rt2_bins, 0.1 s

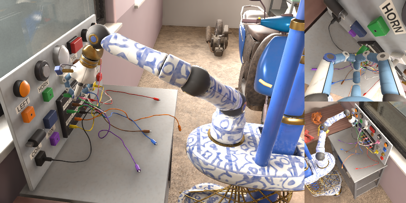R 646 196 272, 46 -1 -89, 23 -97 13, 0, tips 0 -5 133, 8 4 130, -5 7 133. Base. Camera 264 972 742, 11 -85 -51, -99 -13 1

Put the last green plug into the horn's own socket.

0 133 129 129 128 128 128 249 128 128 128 128 128 128 128 128 128 128 128 128
